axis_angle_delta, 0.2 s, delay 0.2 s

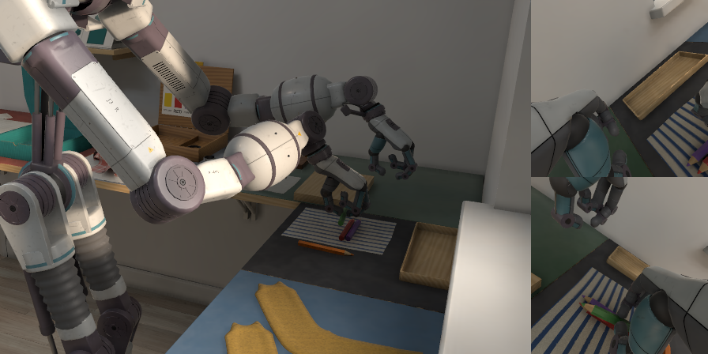R 644 185 43, -1 2 -100, 99 -17 -1, 0, tips 24 43 133, 27 71 135, 9 55 81. L 759 323 115, 0 1 -100, -93 38 0, 14, tips 24 -34 133, 26 -83 135, 8 -54 93. Base. Camera 648 -1210 622, -14 93 -33, 99 16 3

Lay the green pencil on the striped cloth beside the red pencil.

right position: 0.1 0.8 -2.8; rotation: -0.28 -0.19 -0.94 3.0; gripper: 0.0; thumb: 0.0 0.2 -0.1; index: 0.1 -0.4 -0.2; middle: 0.0 0.0 0.0
left position: 0.0 0.0 0.1; rotation: -0.50 -0.87 -0.04 0.1; gripper: 1.5; thumb: 0.0 0.0 0.0; index: 0.0 0.0 0.0; middle: 0.0 0.0 0.0
base: 0.0 0.0 0.0
